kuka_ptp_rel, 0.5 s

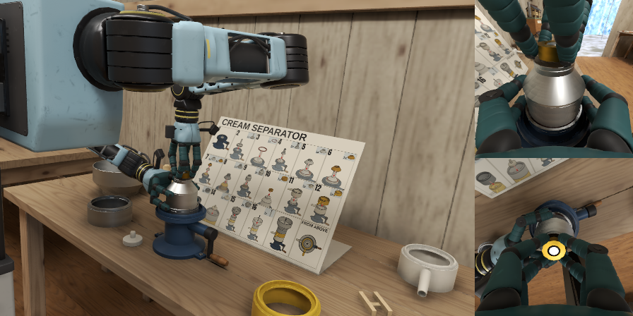R joints 94 18 -104 105 90 -77 -162, 389 -1 214, 0 0 -100, -37 -93 0, 11, tips 19 -14 130, 19 14 130, -19 15 130, -19 -15 130. L joints 43 47 -86 93 -16 38 148, 388 1 145, -1 -98 -18, -100 0 0, 74, tips 19 45 131, 19 -45 131, -19 -51 131, -19 51 131. Torso joints 744. Base. Camera -249 -660 473, 77 59 -22, 62 -78 9

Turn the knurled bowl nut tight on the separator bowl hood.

R: PTP_REL {A1 0.92, A2 -0.24, A3 -0.68, A4 0.06, A5 0.78, A6 0.50, A7 58.74}
R: GRIP(0.0)
R: SET_thumb({thumb_x 0.2, thumb_y 2.7, thumb_z -1.8})
R: SET_index({index_x 0.0, index_y -3.7, index_z -2.0})
R: SET_middle({middle_x 0.0, middle_y -4.5, middle_z -2.4})
R: SET_ring({ring_x 0.0, ring_y 4.4, ring_z -2.1})
L: PTP_REL {A1 0.11, A2 0.14, A3 -0.02, A4 0.26, A5 -0.02, A6 -0.10, A7 0.13}
L: GRIP(59.6)
SET_torso({t1 -1.1})
